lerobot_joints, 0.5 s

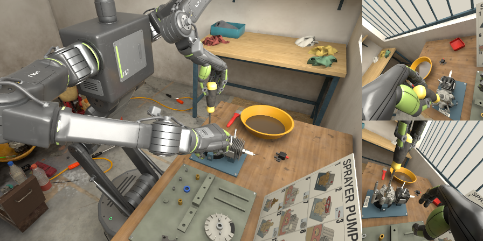R joints 115 61 -129 105 -29 27 126, 479 -176 1016, 3 35 -94, 54 78 31, 47, tips 15 16 124, 24 78 126, 6 78 126, -10 40 66, -21 39 60. L joints 125 -2 -104 94 98 -100 134, 424 -38 1121, 1 -1 -100, -70 -71 -1, 22, tips 16 -27 124, 21 -63 126, 4 -66 125, -13 -57 122, -28 -59 109. Torso joints 446. Base. Camera 627 -635 1476, -37 71 -60, 89 45 -2
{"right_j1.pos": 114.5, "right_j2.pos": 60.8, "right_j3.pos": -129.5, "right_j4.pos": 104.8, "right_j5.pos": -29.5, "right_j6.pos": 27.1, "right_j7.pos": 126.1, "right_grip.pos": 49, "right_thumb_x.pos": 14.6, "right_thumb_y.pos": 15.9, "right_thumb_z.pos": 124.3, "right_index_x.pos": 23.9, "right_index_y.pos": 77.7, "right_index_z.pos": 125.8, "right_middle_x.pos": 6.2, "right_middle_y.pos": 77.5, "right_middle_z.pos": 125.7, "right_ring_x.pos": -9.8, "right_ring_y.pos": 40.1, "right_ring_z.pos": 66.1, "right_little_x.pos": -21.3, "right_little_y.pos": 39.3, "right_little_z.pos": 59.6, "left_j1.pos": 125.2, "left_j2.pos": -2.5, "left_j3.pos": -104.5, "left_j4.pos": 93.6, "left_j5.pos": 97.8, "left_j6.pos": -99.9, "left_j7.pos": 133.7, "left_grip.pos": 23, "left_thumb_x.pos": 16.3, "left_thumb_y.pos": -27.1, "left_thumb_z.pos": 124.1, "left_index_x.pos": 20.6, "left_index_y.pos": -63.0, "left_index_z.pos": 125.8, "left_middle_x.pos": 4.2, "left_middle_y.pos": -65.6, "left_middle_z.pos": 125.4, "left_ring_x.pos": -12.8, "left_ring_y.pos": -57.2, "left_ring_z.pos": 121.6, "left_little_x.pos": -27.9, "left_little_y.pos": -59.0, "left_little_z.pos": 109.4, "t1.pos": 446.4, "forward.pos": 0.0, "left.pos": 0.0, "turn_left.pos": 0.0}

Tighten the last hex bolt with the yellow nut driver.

{"right_j1.pos": 114.6, "right_j2.pos": 60.7, "right_j3.pos": -129.5, "right_j4.pos": 104.8, "right_j5.pos": -29.5, "right_j6.pos": 27.1, "right_j7.pos": 126.2, "right_grip.pos": 49, "right_thumb_x.pos": 14.6, "right_thumb_y.pos": 16.0, "right_thumb_z.pos": 124.3, "right_index_x.pos": 23.9, "right_index_y.pos": 78.2, "right_index_z.pos": 125.4, "right_middle_x.pos": 6.2, "right_middle_y.pos": 78.0, "right_middle_z.pos": 125.6, "right_ring_x.pos": -9.8, "right_ring_y.pos": 40.1, "right_ring_z.pos": 66.2, "right_little_x.pos": -21.1, "right_little_y.pos": 39.3, "right_little_z.pos": 59.7, "left_j1.pos": 123.4, "left_j2.pos": -3.4, "left_j3.pos": -103.6, "left_j4.pos": 92.0, "left_j5.pos": 97.3, "left_j6.pos": -102.4, "left_j7.pos": 134.4, "left_grip.pos": 8, "left_thumb_x.pos": 17.0, "left_thumb_y.pos": -53.1, "left_thumb_z.pos": 115.1, "left_index_x.pos": 20.4, "left_index_y.pos": -45.7, "left_index_z.pos": 119.8, "left_middle_x.pos": 4.7, "left_middle_y.pos": -55.5, "left_middle_z.pos": 121.5, "left_ring_x.pos": -12.8, "left_ring_y.pos": -57.2, "left_ring_z.pos": 121.7, "left_little_x.pos": -27.8, "left_little_y.pos": -58.9, "left_little_z.pos": 109.4, "t1.pos": 446.4, "forward.pos": 0.0, "left.pos": 0.0, "turn_left.pos": 0.0}
